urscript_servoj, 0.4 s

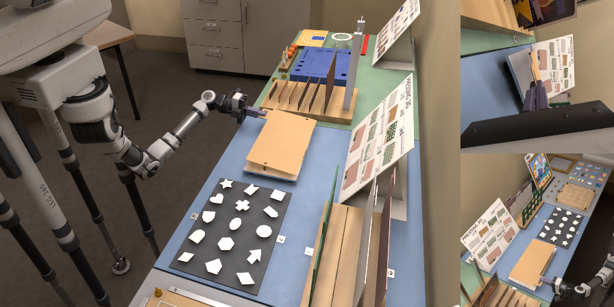R joints -111 27 41 93 88 71 -27, 546 500 62, 99 0 -14, 14 1 99, 1. Torso joints 642. Base. Camera 896 -564 786, -33 70 -63, 93 37 -8
servoj([-1.9436, 0.4654, 0.7212, 1.6182, 1.5445, 1.2473, -0.4733])
rq_move(253)
set_torso([0.642])
set_base([0.000, 0.000, 0.0000])

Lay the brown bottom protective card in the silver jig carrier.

servoj([-1.9473, 0.4593, 0.7167, 1.6163, 1.5335, 1.2506, -0.4659])
rq_move(255)
